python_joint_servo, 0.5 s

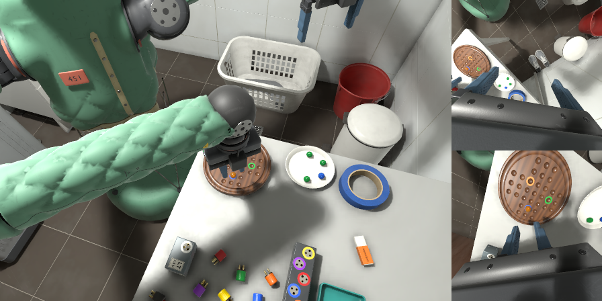R joints 107 4 -93 104 106 -84 99, 558 260 97, 0 0 -100, 0 100 0, 30. L joints 38 127 -21 128 126 -89 18, 391 556 265, 0 0 -100, 0 100 0, 110. Torso joints 446. Camera 848 158 687, -50 15 -85, 36 93 -4
right.servo_j([1.867, 0.067, -1.630, 1.810, 1.842, -1.463, 1.720])
right.gripper.move(0.030)
left.servo_j([0.667, 2.224, -0.373, 2.237, 2.199, -1.548, 0.322])
left.gripper.move(0.110)
torso.move(0.446)

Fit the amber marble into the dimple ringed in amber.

right.servo_j([1.828, 0.038, -1.688, 1.847, 1.784, -1.399, 1.777])
left.servo_j([0.666, 2.224, -0.371, 2.236, 2.200, -1.548, 0.323])
